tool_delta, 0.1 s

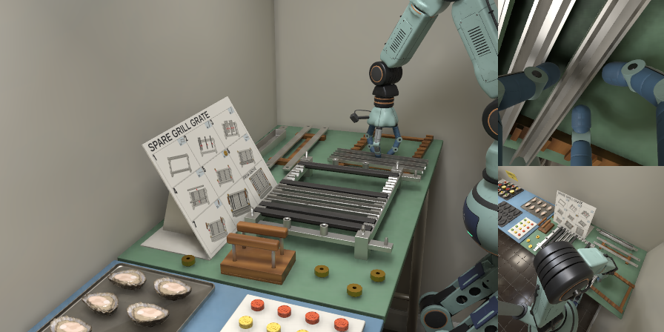R 389 628 1619, -2 100 -5, 46 5 88, 40, tips 0 -28 146, 24 14 147, -24 14 147. Base. Camera 664, -2 38 93, 100 4 0

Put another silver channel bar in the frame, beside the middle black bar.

R500500505500500500501t500500500i500500500m499500499 B500500500
